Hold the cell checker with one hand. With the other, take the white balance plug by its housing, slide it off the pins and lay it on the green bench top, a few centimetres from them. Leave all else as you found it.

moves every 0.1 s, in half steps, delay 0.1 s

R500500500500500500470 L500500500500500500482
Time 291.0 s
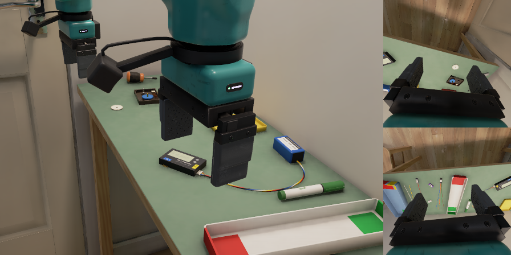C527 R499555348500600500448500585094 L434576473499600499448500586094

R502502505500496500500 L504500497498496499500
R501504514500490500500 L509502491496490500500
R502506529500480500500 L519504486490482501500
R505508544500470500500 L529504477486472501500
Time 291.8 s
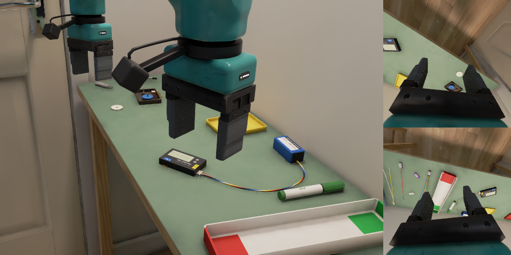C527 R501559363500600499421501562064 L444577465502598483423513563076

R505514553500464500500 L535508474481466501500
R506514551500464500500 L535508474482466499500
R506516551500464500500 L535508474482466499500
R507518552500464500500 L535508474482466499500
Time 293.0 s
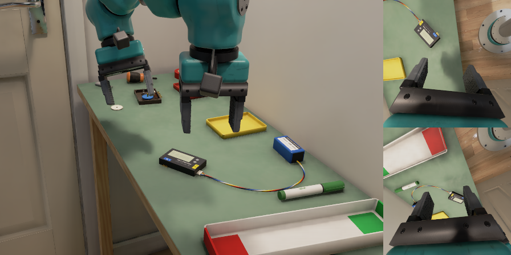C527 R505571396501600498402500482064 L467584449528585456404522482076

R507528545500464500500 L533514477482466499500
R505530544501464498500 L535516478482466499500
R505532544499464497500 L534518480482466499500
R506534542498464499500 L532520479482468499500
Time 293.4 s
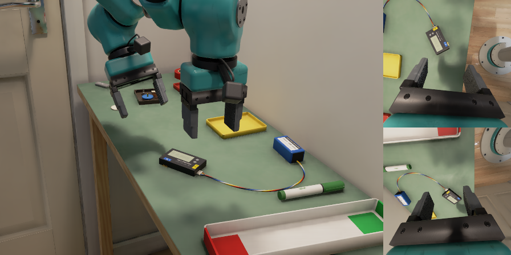C527 R506579407502600497412501453064 L476588443542578454414517452076

R505536540500464500500 L531518481482466499500
R504538537500464500500 L531522481482466499500
R503540536500464500500 L529524482482466499500
R504542534500464500500 L528524483482466499500
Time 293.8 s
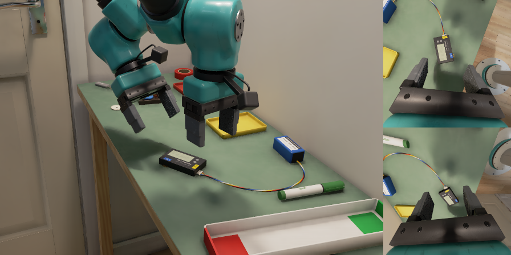C527 R507587415502600498428500430064 L483593439554572456430509429076

R504544530500464500500 L526526487482468499500
R503542527500468500500 L522526489484470500500
R503532520500476500500 L517522491487476499500
R500520512500484500500 L511514492491484500500
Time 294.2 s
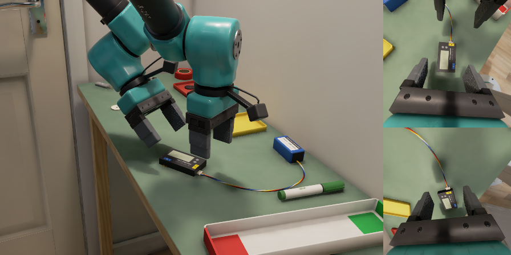C527 R508596421502600498445499416064 L487598437562567461446501416076

R502510505501490498500 L504506497
L501502498498498499500
R500502500500500500500 L500502500
hold
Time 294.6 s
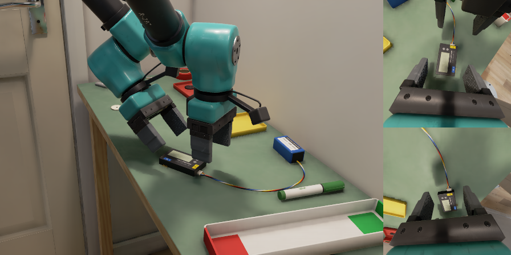C527 R508596421503600498448500415064 L488598436563567461448500415076

R500500500500500500472 L500500500500500500490
L505504496
R500502500 L515512490
R500506500 L522522485
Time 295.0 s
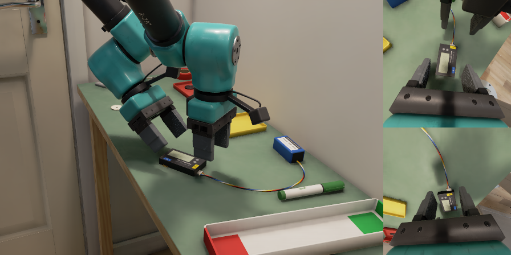C527 R508597421503600498448500415036 L490600435563567461448500415066

R500512500 L523532483
R501516498 L517532486
R501518498 L508524493500500500460
R498522499 L503512499500500500460
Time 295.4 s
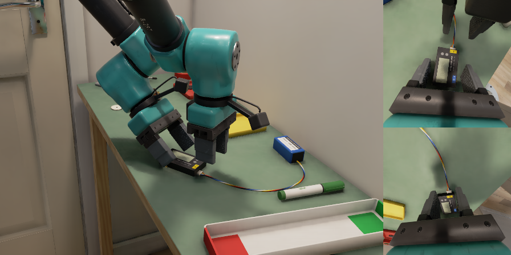C527 R508600421503600498448500415036 L493606433563567461448500415065

R498528499 L500504500500500500460
R501528498 L500500500500500500460
R501528498 L500500500500500500460
R500522500 L500500500500500500490
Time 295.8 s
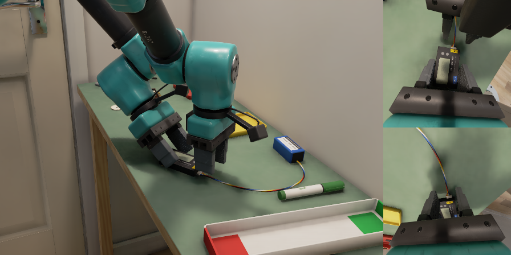C527 R508606420503600498448500415036 L493606433563567461448500415049

R500514500 L500500500500500500490
R500506500 L500500500500500500490
hold
hold
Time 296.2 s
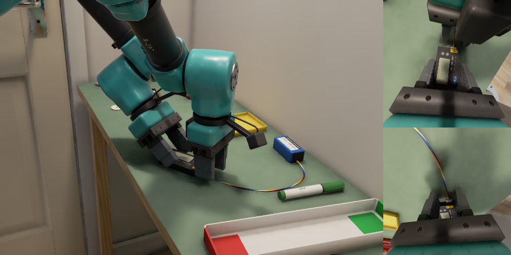C527 R508608420503600498448500415036 L493606433563567461448500415049

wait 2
R496510503500500500494
R493518505
R493516505500500500493
R494508503
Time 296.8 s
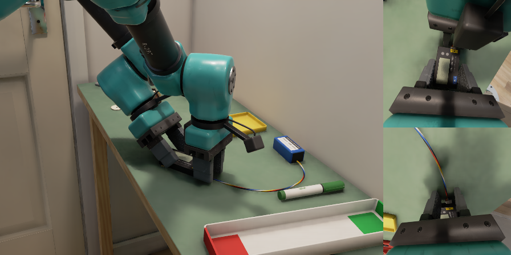C527 R506611421503600498448500415024 L493606433563567461448500415049

R496504503
hold
R500500500500500500494
hold
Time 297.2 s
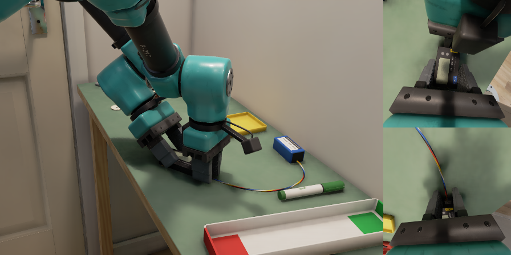C527 R506611421503600498448500415018 L493606433563567461448500415049

R500500500500500500494
hold
R500500500500500500495
hold
R500500500500500500495
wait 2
R504500497
R506500497
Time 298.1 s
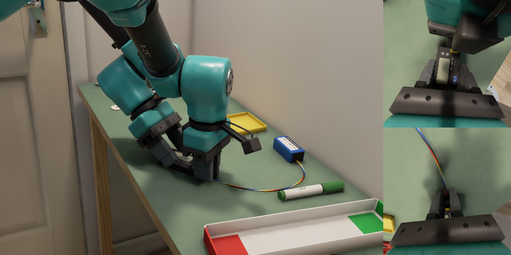C527 R506611421503600498448500415014 L493606433563567461448500415049

R510500494
R514500492
R515500490
R516500488
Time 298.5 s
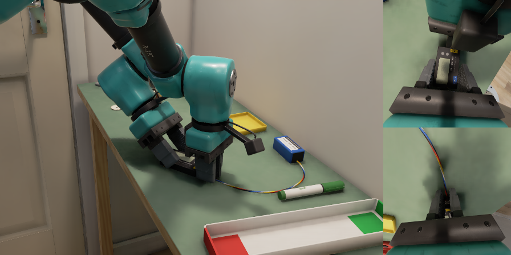C527 R508611420503600498448500415014 L493606433563567461448500415049

R521500487
R529498482
R530498483
R528500483
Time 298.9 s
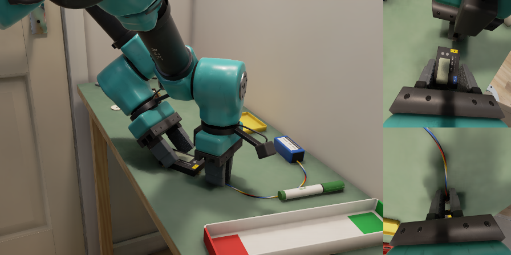C527 R513611417503600498448500415014 L493606433563567461448500415049

R519504487
R510506494
hold
hold
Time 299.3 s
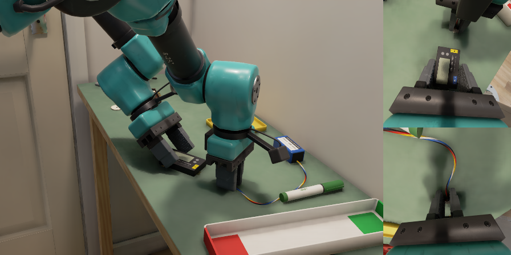C527 R517611415503600498448500415014 L493606433563567461448500415049

R500500500500500500514 L500500500500500500515
hold
hold
hold
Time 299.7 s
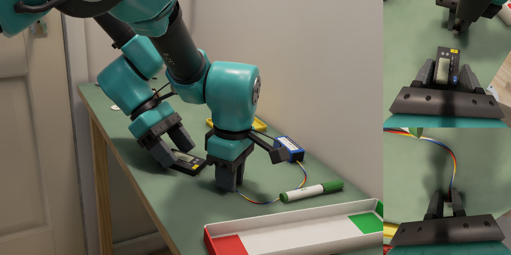C527 R517611415503600498448500415028 L493606433563567461448500415064

L500498500
R500490500 L500488500
R500476500500500500540 L499474502500500500530
R503454499500500500540 L493452505
